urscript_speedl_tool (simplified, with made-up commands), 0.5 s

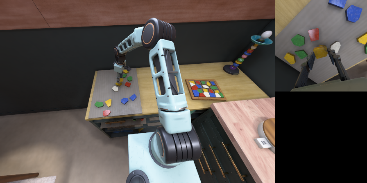R -157 634 592, -16 99 3, -29 -2 -96, 52. Base. Head -6 54. Camera 1541, 0 81 58, 100 0 0

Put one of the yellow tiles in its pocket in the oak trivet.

speedl(in_tool([0.267, -0.059, -0.041, 0.10, 0.04, 0.57]), a=5)
rq_move(174)
set_base([0.000, 0.000, 0.000])
set_head([0.00, 0.00])
